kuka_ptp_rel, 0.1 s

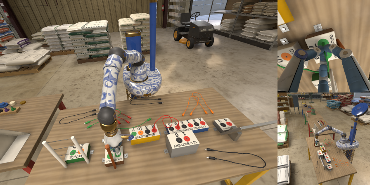R joints 29 60 16 65 -16 54 32, 631 -210 82, 5 0 -100, 71 -70 3, 1, tips 0 -7 146, 9 3 147, -9 3 147. Torso joints 581. Base. Camera 997 -111 714, -80 9 -60, 15 99 -6

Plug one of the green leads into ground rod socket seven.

PTP_REL {A1 -0.02, A2 0.24, A3 -0.06, A4 0.05, A5 -0.03, A6 -0.28, A7 0.01}
GRIP(0.0)
SET_thumb({thumb_x 0.0, thumb_y 1.0, thumb_z -1.0})
SET_index({index_x -1.1, index_y -0.2, index_z -1.1})
SET_middle({middle_x 1.0, middle_y -0.1, middle_z -1.0})
